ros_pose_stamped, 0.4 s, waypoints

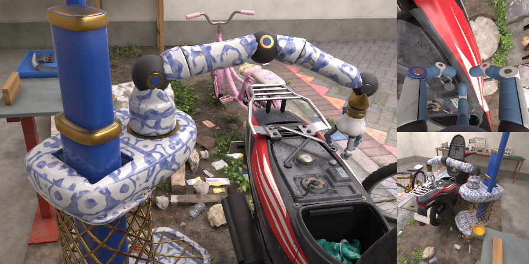R 490 -443 22, -1 8 -100, 7 -99 -8, 28, tips 0 -22 132, 19 11 133, -19 11 132. Base. Camera -672 -775 705, 68 55 -49, 64 -76 3
pose: {position: {x: 0.4904, y: -0.4427, z: 0.0216}, orientation: {x: -0.999, y: -0.033, z: 0.003, w: 0.039}}
gripper: {position: 0.0285}
thumb: {thumb_x: 0.0000, thumb_y: -0.0222, thumb_z: 0.1324}
index: {index_x: 0.0191, index_y: 0.0111, index_z: 0.1327}
middle: {middle_x: -0.0195, middle_y: 0.0109, middle_z: 0.1325}
base: {forward: 0.0000, left: 0.0000, turn_left: 0.000}

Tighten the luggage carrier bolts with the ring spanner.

pose: {position: {x: 0.4758, y: -0.4461, z: 0.0251}, orientation: {x: -0.999, y: -0.011, z: 0.003, w: 0.040}}
gripper: {position: 0.0289}
thumb: {thumb_x: 0.0000, thumb_y: -0.0232, thumb_z: 0.1334}
index: {index_x: 0.0192, index_y: 0.0112, index_z: 0.1326}
middle: {middle_x: -0.0196, middle_y: 0.0113, middle_z: 0.1328}
base: {forward: -0.0002, left: 0.0000, turn_left: -0.001}
